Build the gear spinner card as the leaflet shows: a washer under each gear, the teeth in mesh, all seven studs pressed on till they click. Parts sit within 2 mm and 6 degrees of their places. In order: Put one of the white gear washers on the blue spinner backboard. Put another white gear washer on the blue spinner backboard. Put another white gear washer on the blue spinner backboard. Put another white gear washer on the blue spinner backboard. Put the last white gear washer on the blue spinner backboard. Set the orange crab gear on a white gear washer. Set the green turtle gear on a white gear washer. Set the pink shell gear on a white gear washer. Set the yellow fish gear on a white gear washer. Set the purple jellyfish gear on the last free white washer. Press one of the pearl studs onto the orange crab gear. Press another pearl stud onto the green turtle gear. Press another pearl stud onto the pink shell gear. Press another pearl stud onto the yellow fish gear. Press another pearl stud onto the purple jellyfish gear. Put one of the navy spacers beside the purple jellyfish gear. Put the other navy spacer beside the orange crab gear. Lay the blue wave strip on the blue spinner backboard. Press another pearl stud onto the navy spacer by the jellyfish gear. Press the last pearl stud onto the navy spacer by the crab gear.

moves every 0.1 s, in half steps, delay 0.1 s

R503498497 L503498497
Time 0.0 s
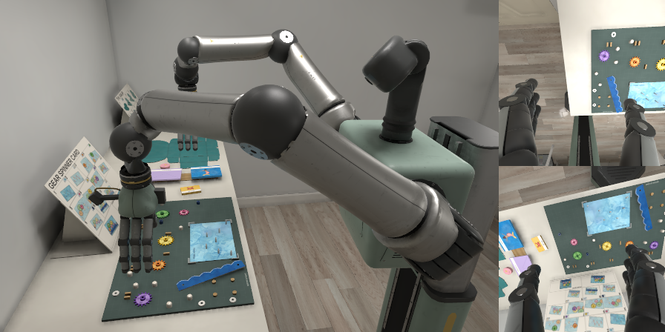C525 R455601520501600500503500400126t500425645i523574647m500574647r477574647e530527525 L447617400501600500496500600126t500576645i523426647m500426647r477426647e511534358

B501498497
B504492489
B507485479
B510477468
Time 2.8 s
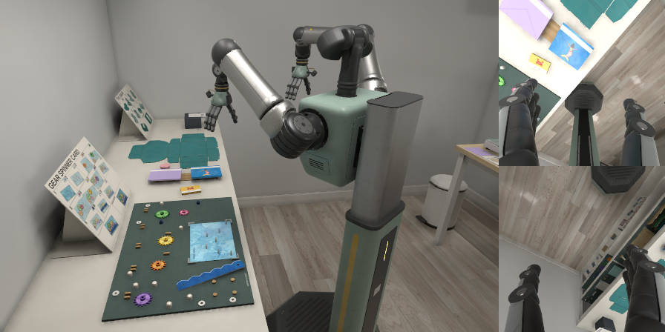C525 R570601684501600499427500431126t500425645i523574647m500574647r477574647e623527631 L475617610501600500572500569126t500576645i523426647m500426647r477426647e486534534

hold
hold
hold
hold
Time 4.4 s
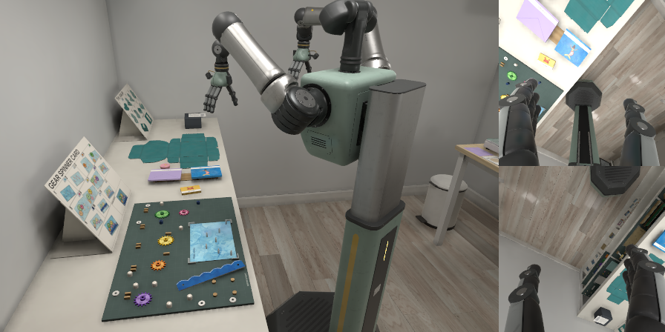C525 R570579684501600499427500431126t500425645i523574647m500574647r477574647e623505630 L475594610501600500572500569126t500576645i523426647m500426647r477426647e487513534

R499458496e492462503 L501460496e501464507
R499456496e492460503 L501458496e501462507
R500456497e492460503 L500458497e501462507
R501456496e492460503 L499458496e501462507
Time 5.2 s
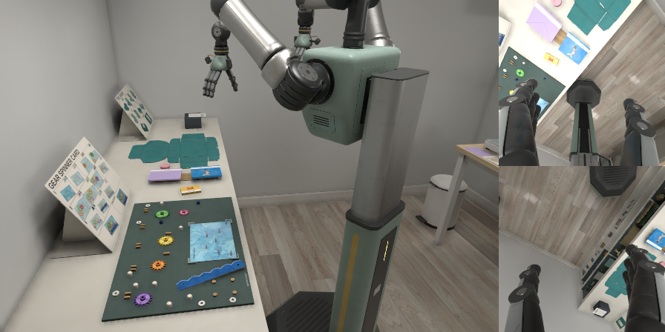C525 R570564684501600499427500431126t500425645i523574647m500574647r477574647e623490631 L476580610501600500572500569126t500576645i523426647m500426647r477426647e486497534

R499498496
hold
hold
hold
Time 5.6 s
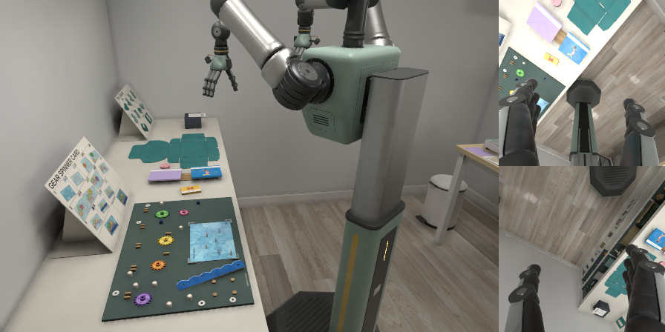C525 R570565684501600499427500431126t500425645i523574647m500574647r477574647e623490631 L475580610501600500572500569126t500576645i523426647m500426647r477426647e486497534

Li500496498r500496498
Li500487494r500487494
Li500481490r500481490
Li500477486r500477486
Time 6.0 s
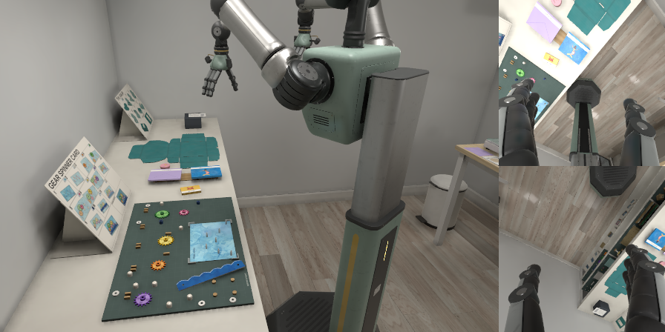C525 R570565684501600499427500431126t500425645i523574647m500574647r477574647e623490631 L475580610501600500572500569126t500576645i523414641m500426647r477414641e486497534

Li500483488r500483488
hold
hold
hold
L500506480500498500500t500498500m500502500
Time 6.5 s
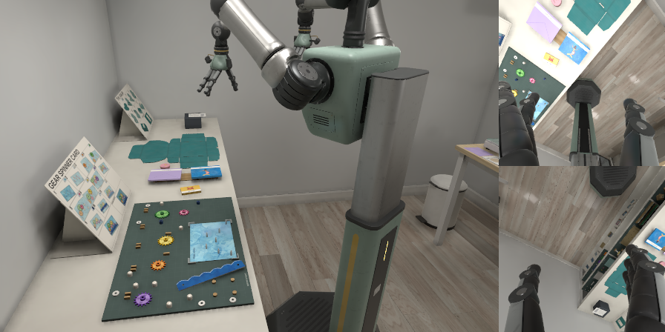C525 R570564684501600499427500431126t500425645i523574647m500574647r477574647e623490631 L475580610501600500572500569126t500576645i523398630m500426647r477398630e486497534

L500516463500494500500t500495500m500505500
L500526443500488500500t500492500m500508500
L499534424500486500500t500490500m500509500
L499542409500484500500t500490500m500510500
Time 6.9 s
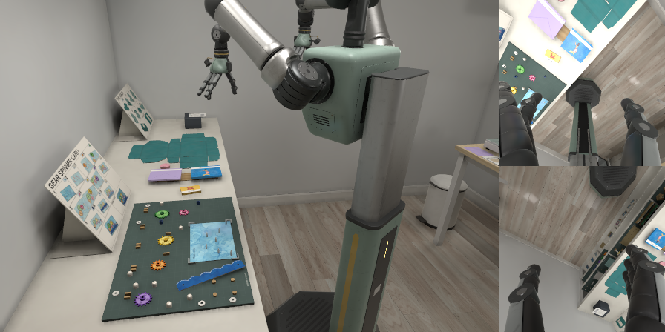C525 R570565684501600499427500431126t500425645i523574647m500574647r477574647e623490631 L475584601500600499568500574118t500569645i523398630m500433647r477398630e477498524

L499546404500482500500t500491500m500510500
L501550400500480500500t500493500m500511500
L501550402500480500500t500494500m500511500
L501550402499482499500t500494499m500511499
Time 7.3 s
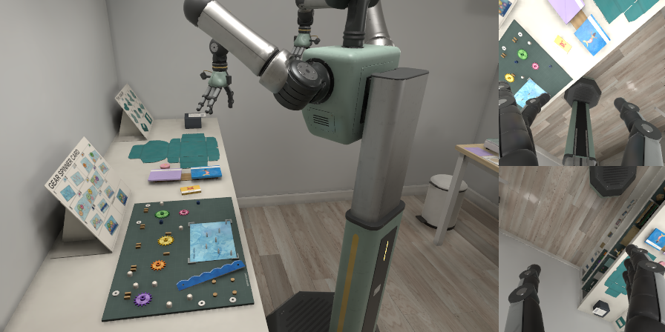C525 R570564684501600499427500431126t500425645i523574647m500574647r477574647e623490631 L475595581500600500557500582095t500559646i523398630m500446647r477398630e465503507

L501550402497482500500t500493499m500511496
L499550401499482501500t500492499m500511491e471528430
L501548402500482500500t500492500m500511488e477528427
L501548402500480500500t500491497m500510488
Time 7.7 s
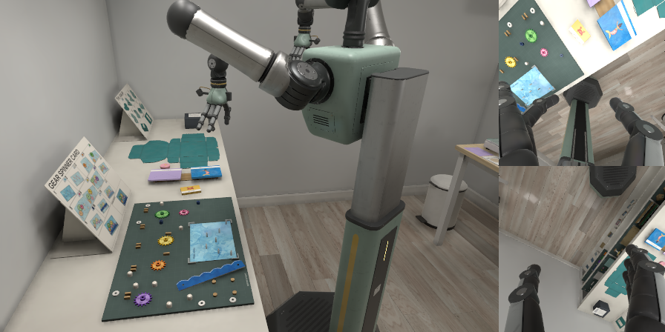C525 R570564684501600499427500431126t500425645i523574647m500574647r477574647e623490631 L475606560500600499545501589073t500551645i523398630m500461640r477398630e459510490

L502550401497480500500t500491494m500510492
L501550402497482500500t500491491m500510496
L499550404500482500500t500491488m500503499
L501550405500482500500t500491489m500503500
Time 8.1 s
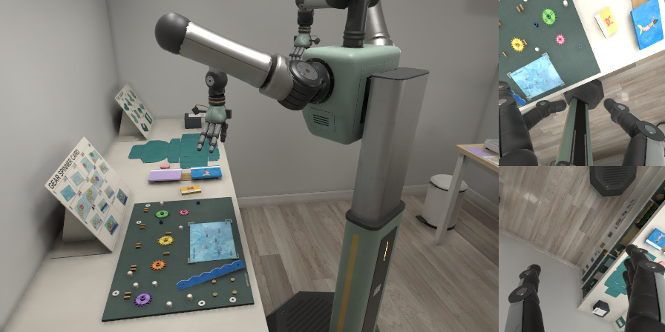C525 R570564684501600499427500431126t500425645i523574647m500574647r477574647e623490631 L475617539500600499532501595049t500540638i523398630m500474631r477398630e456520472

R503498497 L502550401499480501500t500490493m500503500e503550414
L501548402499480501500t500492497e512556414
L501548402499482501500t500493499e519578401
L502550404497482500500t500504503m500503499e529594397
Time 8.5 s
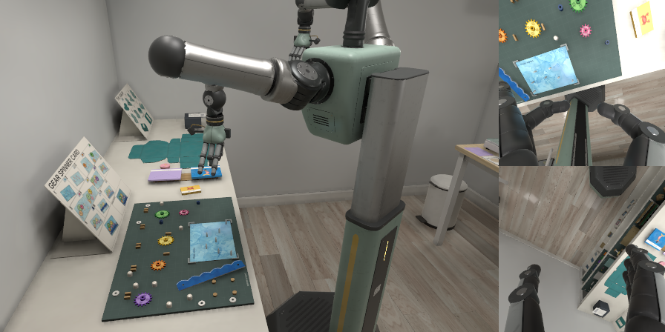C525 R570564684501600499427500431126t500425645i523574647m500574647r477574647e623490631 L475628518500600498518502598035t500529628i523398630m500477631r477398630e458534450

L502548407497482500500t500497500m500501500e546592399
L499538424499486501500t500497500
L501528442499488501500m500499501
L501522453499490501500m500499500
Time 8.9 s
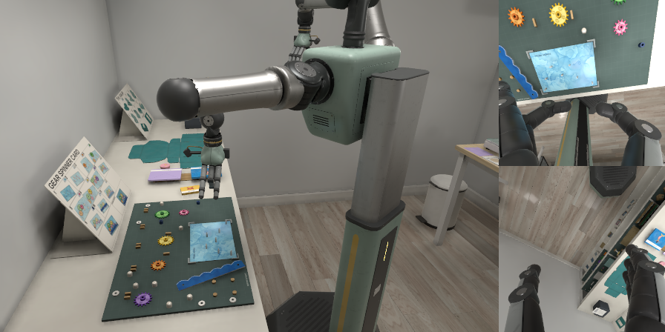C525 R570564683501600499427500431126t500425645i523574647m500574647r477574647e623490631 L474638500500600498506502600031t500527629i523398630m500478630r477398630e469550431

Re494500500 L502522452499490501500e538516456
L501530434500488500500e556506443
L501542405497482500500e577500427
L502544395499480501500e586484427
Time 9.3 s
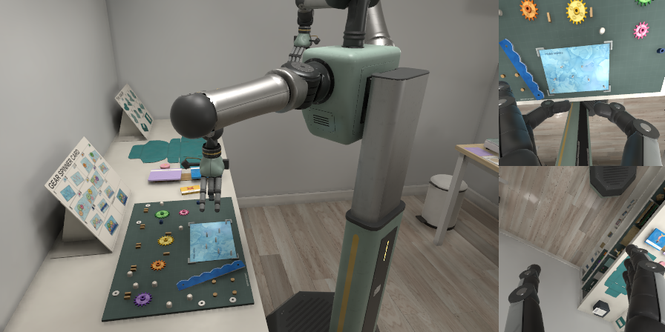C525 R569565684501600499427500431126t500425645i523574647m500574647r477574647e623490631 L474645487501600497497503600031t500525629i523398630m500477630r477398630e482553418

L502544401499482501500e577474441
L501542400499482501500e577476453
L499542401499480501500e579484457
L501540400500480500500e576490463
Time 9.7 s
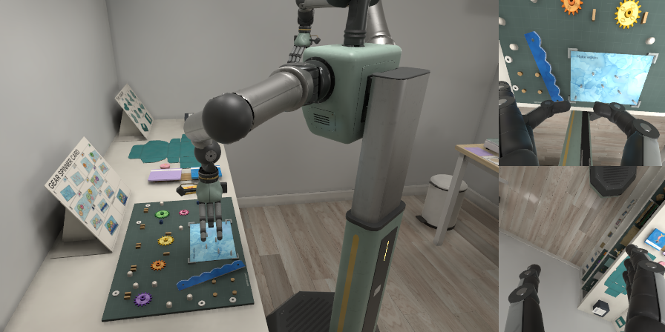C525 R570564683501600499427500431126t500425645i523574647m500574647r477574647e623490631 L474655465501600496482504598031t500525629i523398630m500477630r477398630e499548406

L502540401500480500500e569494470
L503540397499482501500e559494477
L502538398499482501500e551496483
L502538398500480500500e544500487
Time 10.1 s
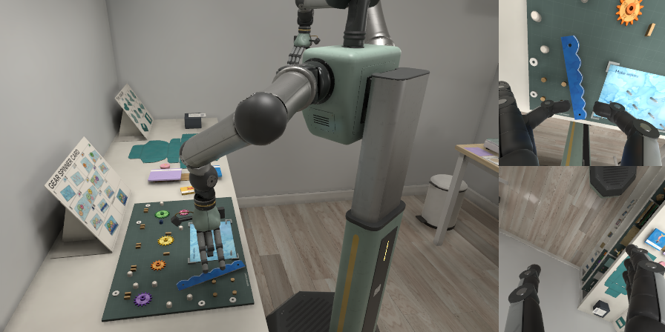C525 R570564683501600499427500431126t500425645i523574647m500574647r477574647e623489631 L474663443502600496469504595031t500525629i523398630m500477630r477398630e513547401

L501538402500480500500e535506490
L501536411499484501500e524508493
L501536425499486501500e513510496
Re496502501 L502534449499488501500e500514500
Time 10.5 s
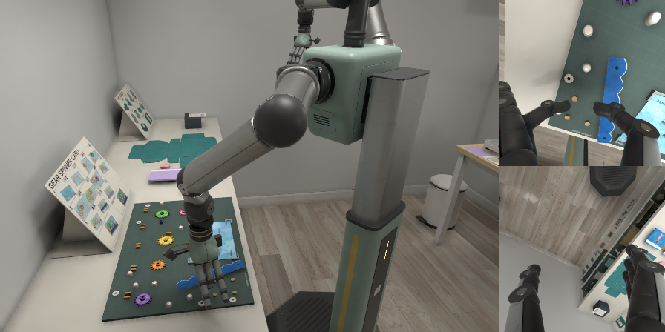C525 R570564683501600499427500431126t500425645i523574647m500574647r477574647e622490631 L474671425502600496457504590031t500525629i523398630m500477630r477398630e518548400

L501530473499492501500e494516503
L503518489e496512501
hold
L503498500500500500500
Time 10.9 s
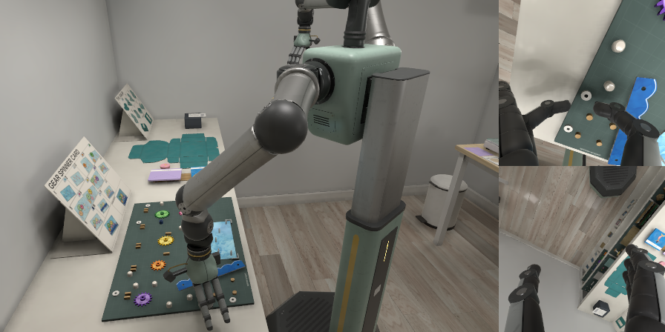C525 R569564683501600499427500431126t500425645i523574647m500574647r477574647e622490631 L474678417502600496452505587031t500525629i523398630m500477630r477398630e518550400

hold
Lt500499500m500501500
L499510504t500495500m500505500
L493522507
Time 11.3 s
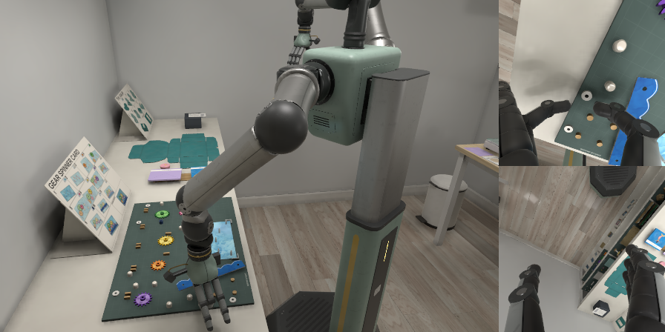C525 R570564683501600499427500431126t500425645i523574647m500574647r477574647e622490631 L474679418502600496452505587028t500524629i523398630m500478630r477398630e518551400

L493522504m500505500
L499518501t500497499m500505500
L503510500t500497499m500505500
L503502500m500505500
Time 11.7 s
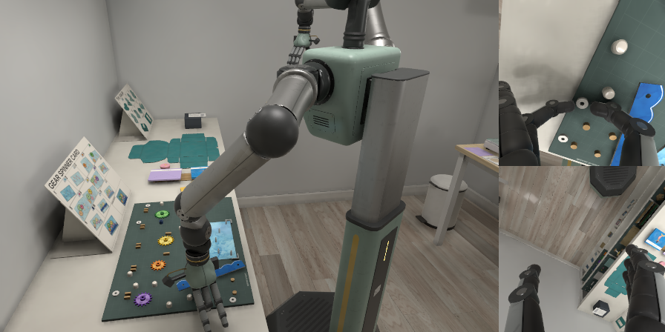C525 R569564683501600499427500431126t500425645i523574647m500574647r477574647e622490631 L472683418503600496452505587018t500520629i523398630m500484630r477398630e514553401

Lt500496500m500505500
Lt500496500m500505500
Lt500496500m500505500
Lt500500499m500502499
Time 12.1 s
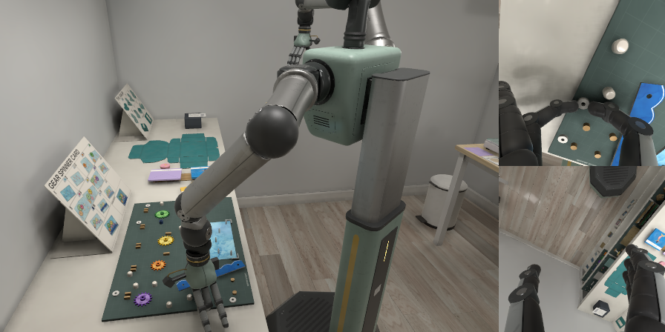C525 R570564683501600499427500431126t500425645i523574647m500574647r477574647e622490631 L472683418502600496452505587012t500517630i523398630m500488631r477398630e514553401

Lt500499498i500502502m500503497r500502502
Li500504503r500504503
L501498499t500497499i500505504m500505498r500505504
L503486500499496499500
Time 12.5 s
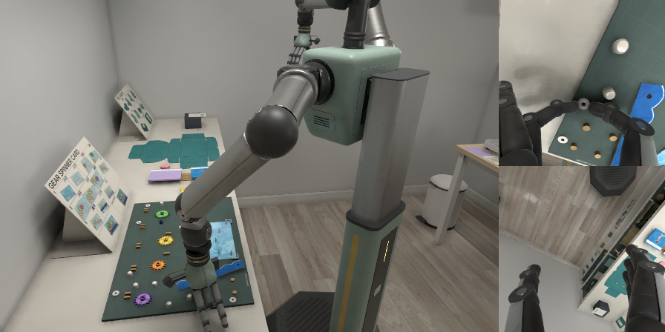C525 R570564683501600499427500431126t500425645i523574647m500574647r477574647e622490631 L472683418502600496452505587012t500518629i523402633m500488630r477402633e514553401

L503474503499492499500i500505504m500504499r500505504e513492496
L504466513500482500500
L506462528501470501500i500505503r500505503
L507468538500466500500
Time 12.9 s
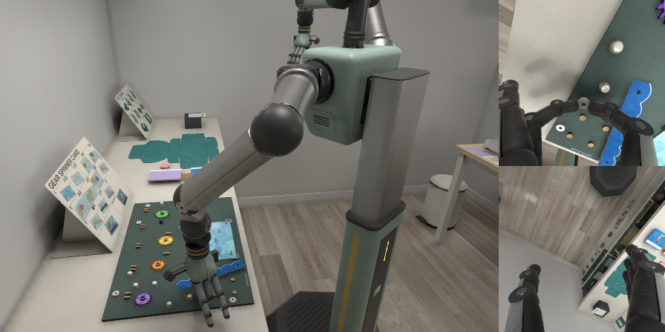C525 R570564683501600499427500431126t500425645i523574647m500574647r477574647e622490631 L473677420503600496443505582012t500518629i523406636m500488631r477406636e517552400

L509478545500466500500e501510501
L509488551500466500500e500516500
L508496552500464500500e493520501
L509498551500466500500i500501501r500501501
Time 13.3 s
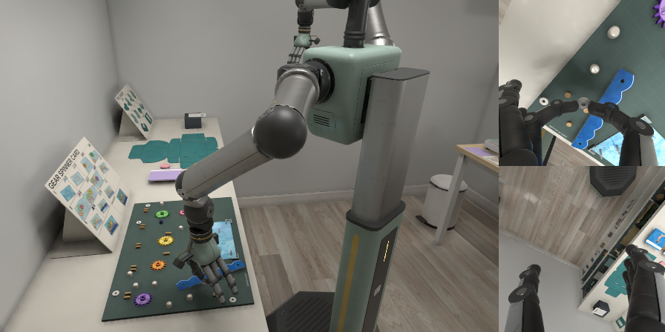C525 R570564683501600499427500431126t500425645i523574647m500574647r477574647e622490631 L474673431504600497424505564012t500518629i523409637m500488631r477409637e518553400

L510498552500466500500
L509500551500464500500
L510500552500464500500
L509498554501466501500e482518507
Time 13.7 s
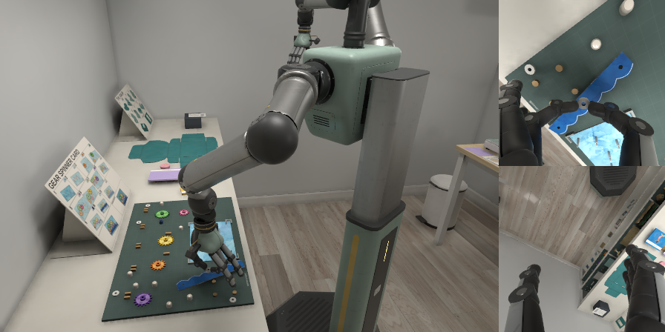C525 R570564683501600499427500431126t500425645i523574647m500574647r477574647e622490631 L476673443505600498408506539012t500518629i523409638m500488631r477409638e513557402

L510498552501466501500e483522509
L510498552501464499500e476520510
L509498551501464499500e469518514
L509498551500466500500
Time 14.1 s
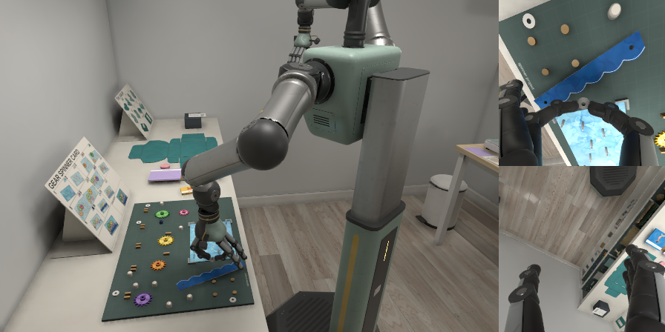C525 R570564683501600499427500431126t500425645i523574647m500574647r477574647e623490631 L478673453506600499401506516012t500518629i523409638m500488631r477409638e510561403

L509500551500466500500e455502517
L509500551500466500500e446492520
L509502548500466500500e438486529
L507504544501470501500e439478527
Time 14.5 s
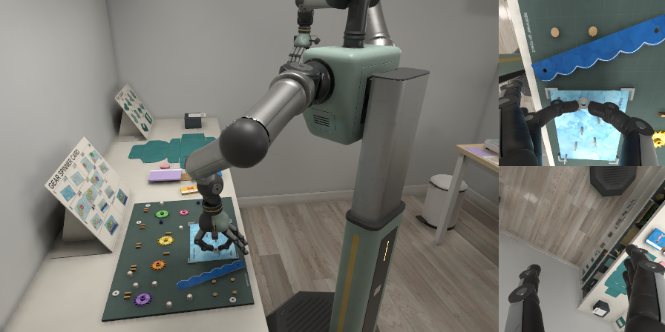C525 R570564683501600499427500431126t500425645i523574647m500574647r477574647e623490631 L479674466505600500401505487012t500518629i523409638m500488631r477409638e498560408

L509506534503476500500e447478529
L506506520501486499500e462484519
L503504506t500498499m500505497e479492513
Le492494503
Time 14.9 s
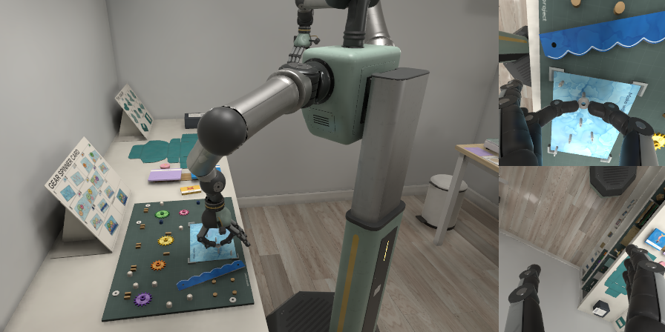C525 R570564684501600499427500431126t500425645i523574647m500574647r477574647e623490631 L480675471506600501403506476012t500518629i523409638m500488631r477409638e489557413

hold
hold
hold
hold
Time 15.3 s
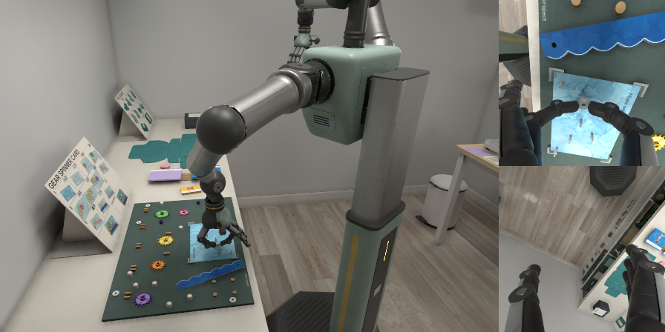C525 R570564684501600499427500431126t500425645i523574647m500574647r477574647e623490631 L480675471506600501403506476012t500518629i523409638m500489631r477409638e489557413

hold
hold
L503498500
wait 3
L504502499
L504506499e489494506
L501508499e482492513
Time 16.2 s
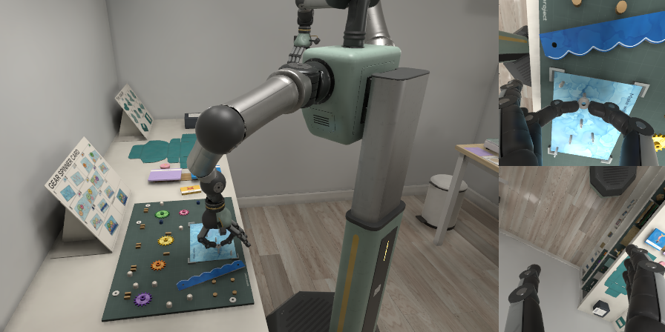C525 R570564683501600499427500431126t500425645i523574647m500574647r477574647e623490631 L480676471506600501403506476012t500518629i523409638m500489631r477409638e489557413

L501510499e485496510
L501510499e486496509
L501510499e486496509
L503510500e483496511
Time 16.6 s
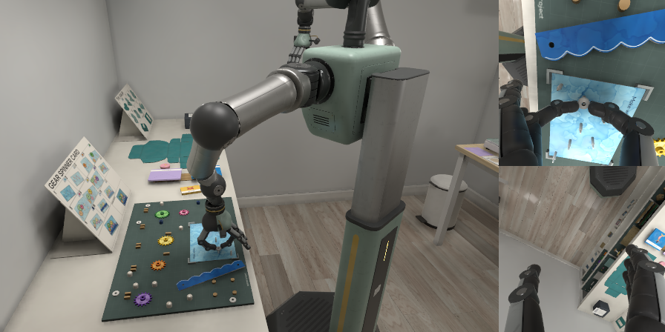C525 R570564684501600499427500431126t500425645i523574647m500574647r477574647e623490631 L480679471506600501403506476012t500518629i523409638m500489631r477409638e485555415

L503510500e485500513
L503508500e487500510
L501508499e487498510
L501508499e485496513
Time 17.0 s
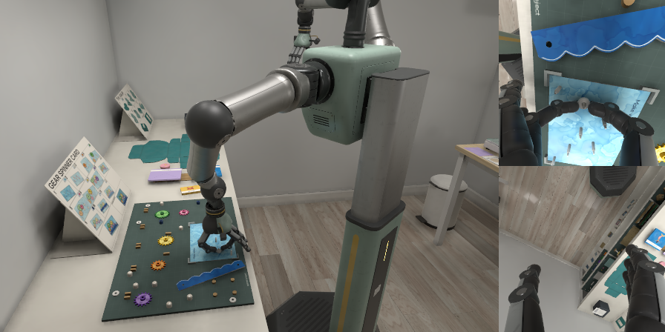C525 R570564683501600499427500431126t500425645i523574647m500574647r477574647e623490631 L480681471506600501403506476012t500518629i523409638m500489631r477409638e483555417

hold
hold
hold
L503500500t500498499m500503499
Lt500499500m500501500
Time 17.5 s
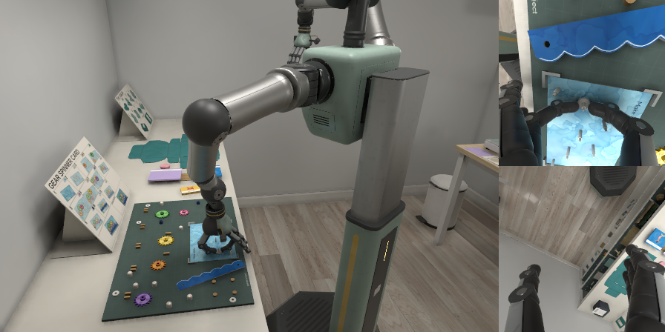C525 R570564683501600499427500431126t500425645i523574647m500574647r477574647e623490631 L480682471506600501403506476012t500518629i523409638m500489631r477409638e481554418

L501500499t500501500m500499500
L501498499
L501486499t500502500m500498500e503494497
L504472496t500503500i500496497m500495500r500496497e513486487
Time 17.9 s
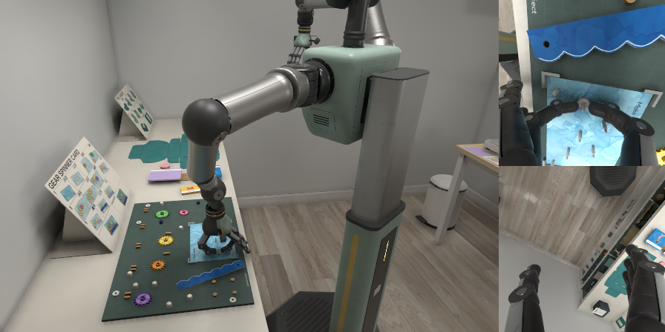C525 R570564683501600499427500431126t500425645i523574647m500574647r477574647e623490631 L480681471506600502403506476014t500519630i523409638m500488631r477409638e482554418

L511462477t500506500i500492494m500492500r500492494e534478471
L514462455t500507500i500491493m500491500r500491493e546466464
L522474426t500504500i500493495r500493495e555452464
L527488406i500495496r500495496e563452464
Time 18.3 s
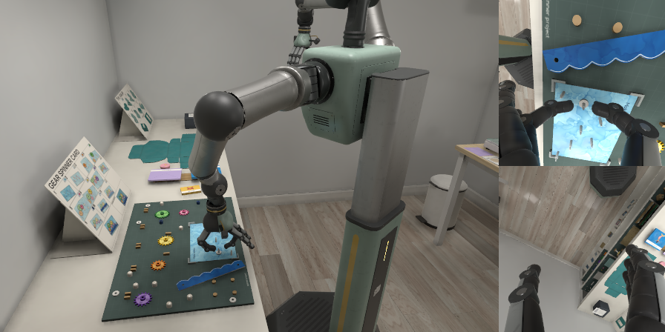C525 R570564683501600499427500431126t500425645i523574647m500574647r477574647e623490631 L483674462506600501403506476028t500525629i523400632m500479631r477400632e492546411

L527496398499498501500
L527498398
L532500396i500499499r500499499e570466474
L530502398
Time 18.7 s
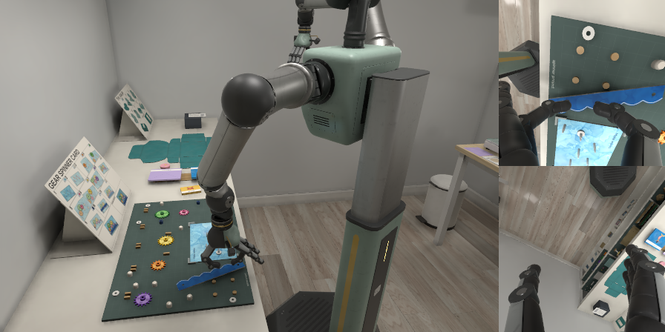C525 R570564683501600499427500431126t500425645i523574647m500574647r477574647e623490631 L489673439505600501403505475030t500525629i523398630m500477631r477398630e507538404

L528506412
L523512425
L517518449
L510520470e507510496
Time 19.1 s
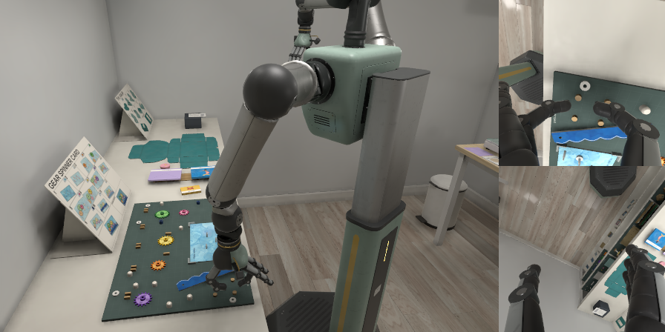C525 R570564683501600499427500431126t500425645i523574647m500574647r477574647e622490631 L493675424505600501403505475030t500525629i523398629m500477631r477398629e513534403

L504514487
L501504496
hold
hold
L500508500t500498500m500502500
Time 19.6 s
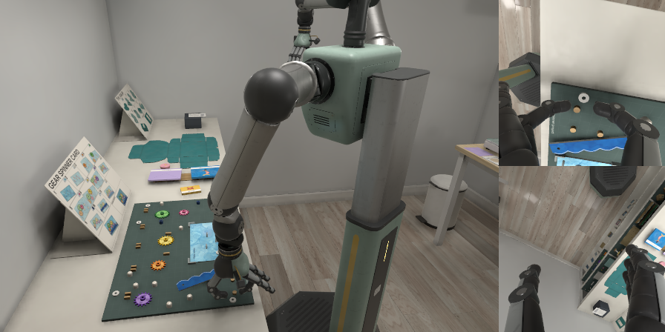C525 R570564683501600499427500431126t500425645i523574647m500574647r477574647e622490631 L494678422505600501403505475030t500525629i523398629m500477631r477398629e513536402

L500520500t500494500m500505500
L499524501m500505500
L500518500m500505500
L501508499t500497500m500505500
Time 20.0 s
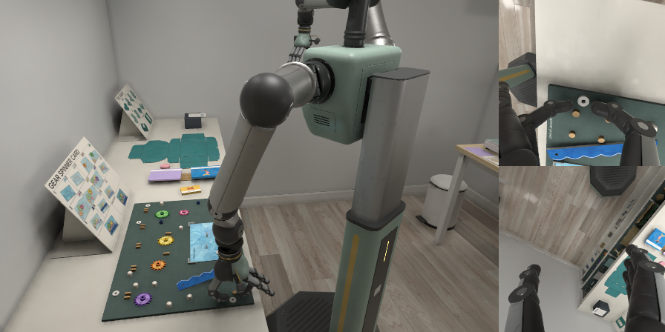C525 R570564683501600499427500431126t500425645i523574647m500574647r477574647e622490631 L493682422505600501403505475021t500521630i523398629m500482631r477398629e510540403

Lt500497499m500505499
Lt500497499m500506499
Lt500496499m500505500
Lt500496500m500505500
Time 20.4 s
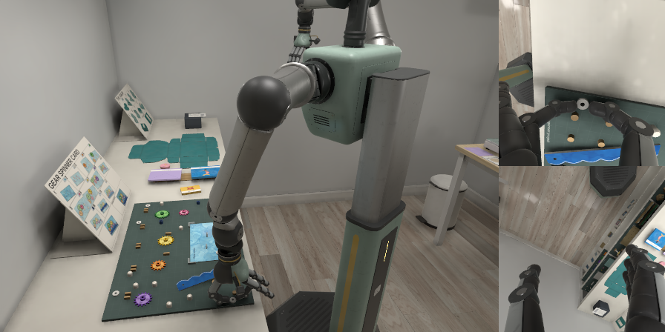C525 R570564683501600499427500431126t500425645i523574647m500574647r477574647e623490631 L494683422505600501403505475012t500518629i523398629m500488630r477398629e510540403

Lt500499500m500502500
Lt500499499i500502502m500503498r500502502
Li500505504m500504497r500505504
Lt500498498i500506505m500505497r500506505
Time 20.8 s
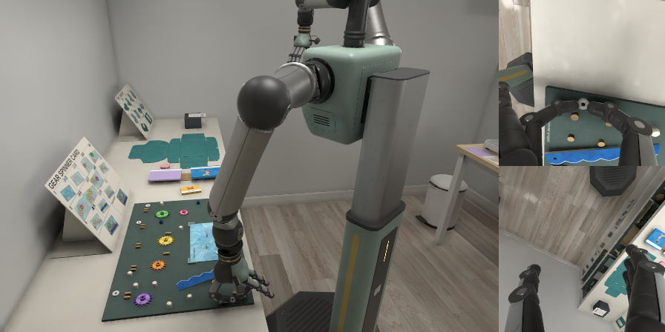C525 R570564683501600499427500431126t500425645i523574647m500574647r477574647e623490631 L494683422505600501403505475011t500517629i523399630m500489631r477399630e510540403

L501488501i500506505r500506505
L499474504i500505504m500504498r500505504
L495462520t500497499i500505504r500505504
L486456537
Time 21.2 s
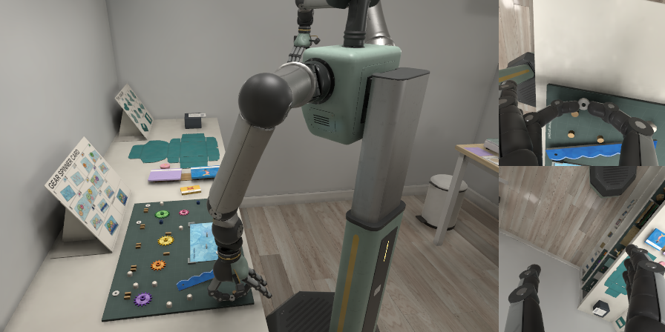C525 R570564683501600499427500431126t500425645i523574647m500574647r477574647e622490631 L493679423505600501403505475011t500517629i523405636m500489631r477405636e512536403

L476468561e492496503
L467482582
L461494591
L461498594
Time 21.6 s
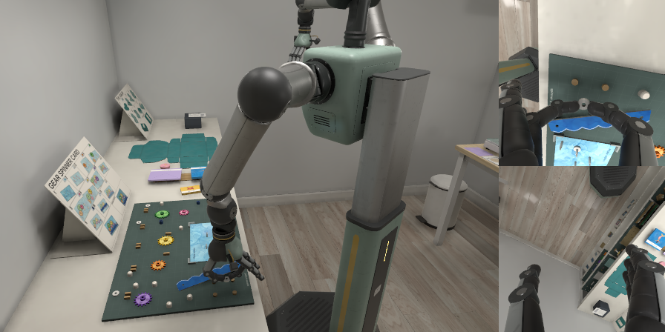C525 R570564683501600499427500431126t500425645i523574647m500574647r477574647e622490631 L487673437505600501403505475011t500517629i523408638m500489631r477408638e505538405

L463500592e437536525
L461498591
L463498589501502501500
L465500589
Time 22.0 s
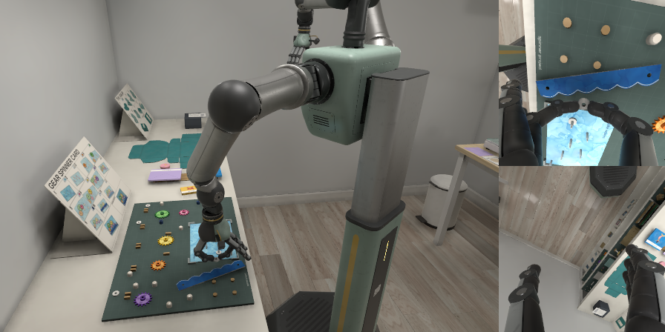C525 R569564683501600499427500431126t500425645i523574647m500574647r477574647e623490631 L478673457505600501403505475011t500517629i523408638m500489631r477408638e490545411

L468500581
L472502568
L479506550
L489506531
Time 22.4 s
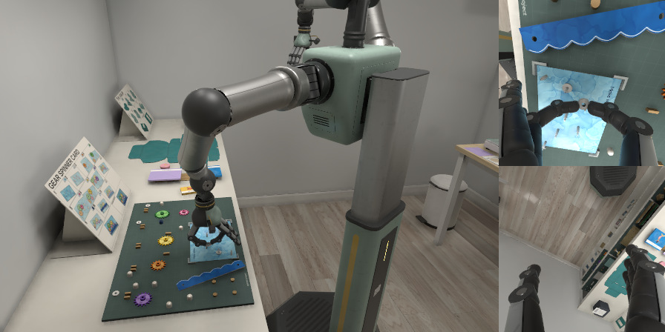C525 R569564684501600499427500431126t500425645i523574647m500574647r477574647e623490631 L471674474505600501403505476011t500517629i523408638m500489631r477408638e478550421

L496504516
L500504503
hold
hold
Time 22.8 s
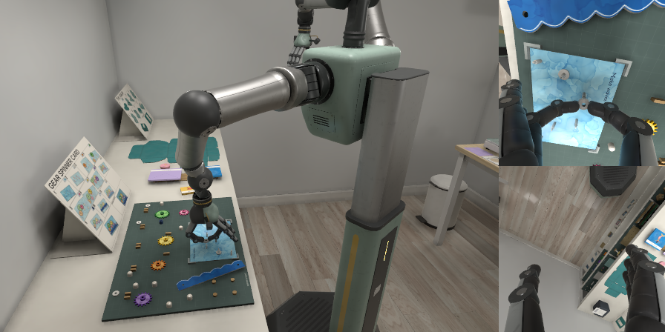C525 R570564683501600499427500431126t500425645i523574647m500574647r477574647e623490631 L470675477505600501403505476011t500517629i523408638m500489631r477408638e476551423

hold
L501500499
L501502499
L504506499
L504510499
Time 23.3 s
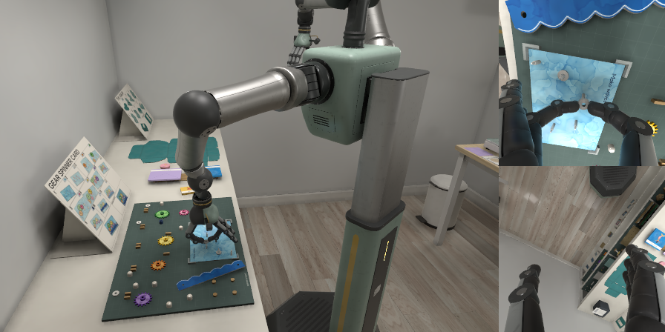C525 R570564684501600499427500431126t500425645i523574647m500574647r477574647e623490631 L470676476505600501403505476011t500517629i523408638m500489631r477408638e476551423

L503510500
L503510500
L501510499
L501510499
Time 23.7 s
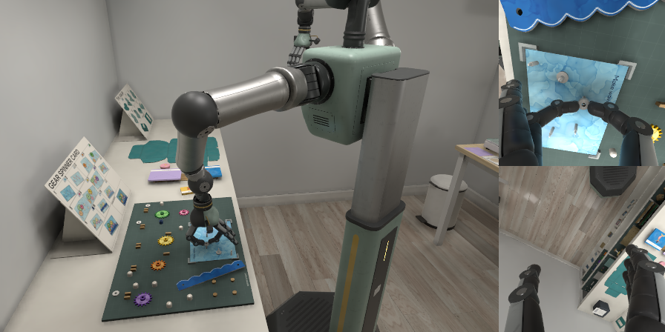C525 R570564683501600499427500431126t500425645i523574647m500574647r477574647e623490631 L470678476505600501403505476011t500517629i523408638m500489631r477408638e475552424

L503498500
hold
L501496499
hold
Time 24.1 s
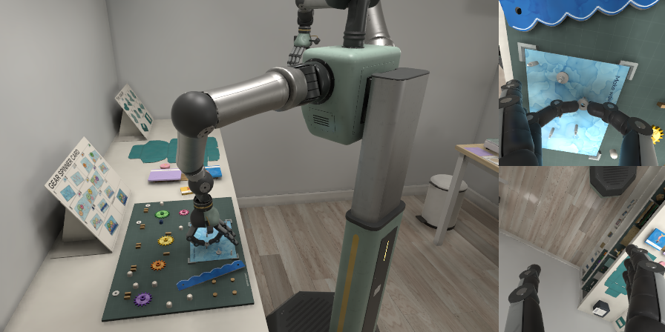C525 R570564683501600499427500431126t500425645i523574647m500574647r477574647e623490631 L470679477505600501403505476011t500516629i523408638m500488631r477408638e475552424

hold
hold
L500498500
hold
hold
